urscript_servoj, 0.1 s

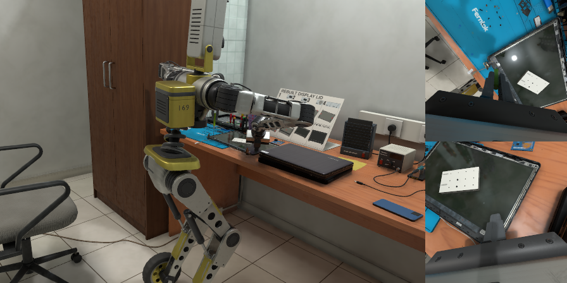R joints 79 25 -110 112 -143 45 59, 407 46 772, 37 51 -78, 79 -61 -2, 0. L joints 116 80 -118 131 -89 87 -71, 313 311 879, -1 2 -100, 86 -50 -3, 10. Torso joints 337. Base. Camera -671 -1324 1320, 49 82 -29, 86 -50 4
servoj([1.3809, 0.4357, -1.9204, 1.9613, -2.5030, 0.7811, 1.0377]) # right
rq_move(255) # right
servoj([2.0209, 1.4007, -2.0610, 2.2880, -1.5497, 1.5163, -1.2319]) # left
rq_move(231) # left
set_torso([0.337])
set_base([0.000, 0.000, 0.0000])

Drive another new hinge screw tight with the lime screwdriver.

servoj([1.3803, 0.4334, -1.9219, 1.9576, -2.5002, 0.7804, 1.0362]) # right
servoj([2.0233, 1.4049, -2.0605, 2.2920, -1.5528, 1.5151, -0.6990]) # left
rq_move(255) # left
set_base([0.000, 0.000, 0.0002])
